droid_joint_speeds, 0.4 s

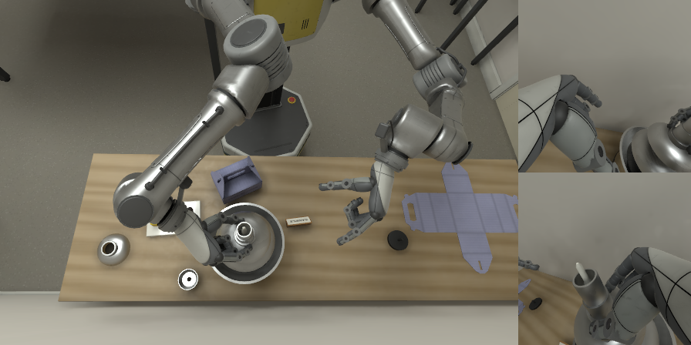R joints 112 13 128 73 -59 -95 -40, 731 -292 235, -3 77 -63, 100 -1 -5, 27, tips 13 18 134, 16 75 136, 7 48 68, -11 46 60. L joints 71 30 -37 77 -114 57 -111, 736 -95 263, -3 -79 -61, -100 -1 6, 73, tips 9 10 133, 16 -112 134, 7 -47 80, -11 -44 72. Torso joints 603. Camera 819 -304 845, -34 13 -93, 27 96 4

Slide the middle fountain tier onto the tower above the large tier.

[0.00, 0.00, 0.00, 0.00, 0.00, 0.00, 0.00, 0.70, 0.004, -0.069, 0.013, -0.011, 0.065, 0.019, 0.000, 0.000, 0.000, 0.000, 0.000, 0.000, 0.00, 0.00, 0.00, 0.00, 0.00, 0.00, 0.00, 0.29, 0.000, 0.000, 0.000, 0.000, 0.000, 0.000, 0.000, 0.000, 0.000, 0.000, 0.000, 0.000, 0.000]
